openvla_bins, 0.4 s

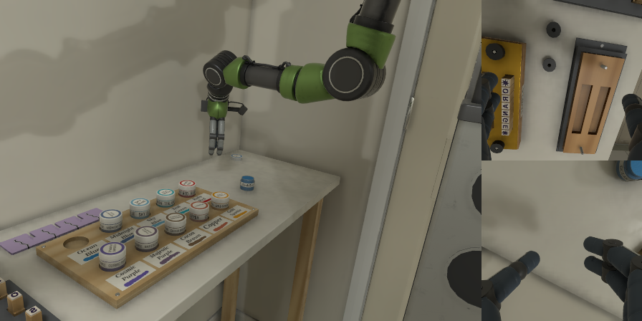R -76 -40 1045, -8 96 28, 13 29 -95, 47, tips 0 -32 146, 12 31 147, -12 31 147. L -480 160 219, 2 94 34, 87 16 -47, 126, tips 0 75 145, 12 -74 147, -12 -74 147. Base. Camera 378, 8 -95 -31

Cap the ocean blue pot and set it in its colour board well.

156 109 193 128 128 128 95 128 128 128 128 128 128 128 128 128 128 128 128 128 128 128 255 128 128 128 128 128 128 128 128 128 128 128 128
